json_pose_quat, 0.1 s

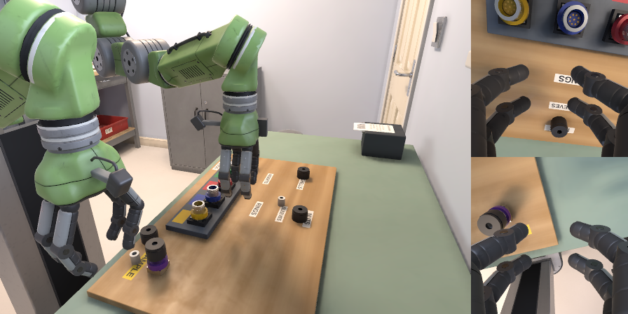R 444 -273 108, 0 0 -100, -24 -97 0, 40, tips 18 -28 147, 18 28 147, -18 28 147, -18 -28 146. L 553 -24 92, -1 0 -100, -13 99 0, 40, tips 18 28 147, 18 -28 147, -18 -28 147, -18 28 147. Base. Camera 729 -501 374, -33 85 -40, 94 35 -2
{"right": {"position": [0.444, -0.273, 0.108], "rotation": [0.001, -0.993, 0.119, 0.000], "gripper": 0.040, "thumb": [0.018, -0.028, 0.147], "index": [0.018, 0.028, 0.147], "middle": [-0.018, 0.028, 0.147], "ring": [-0.018, -0.028, 0.146]}, "left": {"position": [0.553, -0.024, 0.092], "rotation": [0.003, 0.067, -0.998, -0.001], "gripper": 0.040, "thumb": [0.018, 0.028, 0.147], "index": [0.018, -0.028, 0.147], "middle": [-0.018, -0.028, 0.147], "ring": [-0.018, 0.028, 0.147]}, "base": [0.000, 0.000, 0.000]}

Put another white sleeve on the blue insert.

{"right": {"ring": [-0.018, -0.028, 0.147]}, "left": {"position": [0.575, 0.004, 0.088], "rotation": [-0.002, 0.256, -0.967, 0.000]}}
